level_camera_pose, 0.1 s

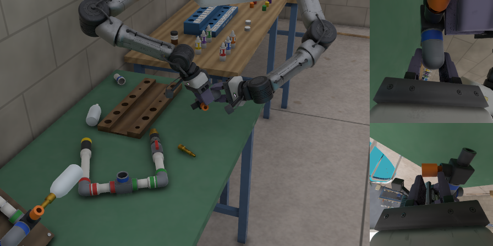R 53 788 1399, 46 89 -1, -47 25 85, 26. L 96 801 1465, -81 31 49, -28 -95 12, 35. Base. Camera 1730, -1 53 84, 100 3 0
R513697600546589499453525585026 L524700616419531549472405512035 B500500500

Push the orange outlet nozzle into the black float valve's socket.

R512696600546589499453525585041 L523698616417529548476404515000
